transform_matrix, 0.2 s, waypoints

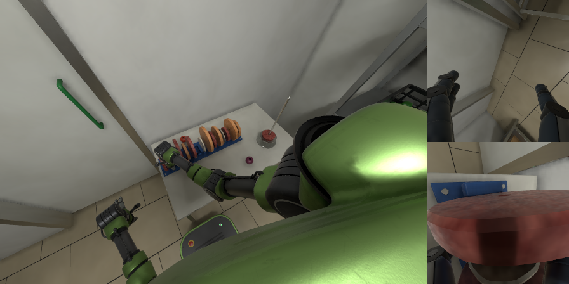R 622 11 66, 57 0 -82, 82 0 57, 98, tips 0 -57 145, 12 58 146, -12 58 147. L 448 327 42, 60 18 -78, -75 -21 -63, 126, tips 0 75 145, 12 -74 147, -12 -74 147. Base. Head -29 56. Camera 96 -33 922, 49 -27 -83, -48 -88 0
right matrix: -0.004 0.819 0.574 0.622 1.000 0.002 0.004 0.011 0.002 0.574 -0.819 0.066; gripper: 0.098; thumb: 0.000 -0.057 0.145; index: 0.012 0.058 0.146; middle: -0.012 0.058 0.147
left matrix: 0.276 -0.748 0.604 0.448 -0.961 -0.211 0.178 0.327 -0.006 -0.630 -0.777 0.042; gripper: 0.126; thumb: 0.000 0.075 0.145; index: 0.012 -0.074 0.147; middle: -0.012 -0.074 0.147
base: 0.000 0.000 0.000
head: -0.499 0.971

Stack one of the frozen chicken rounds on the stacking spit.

right matrix: -0.004 0.819 0.574 0.619 1.000 0.002 0.004 0.011 0.002 0.574 -0.819 0.082; gripper: 0.084; thumb: 0.000 -0.038 0.146; index: 0.012 0.041 0.147; middle: -0.012 0.042 0.148
left matrix: 0.276 -0.748 0.604 0.448 -0.961 -0.210 0.178 0.327 -0.006 -0.630 -0.777 0.042
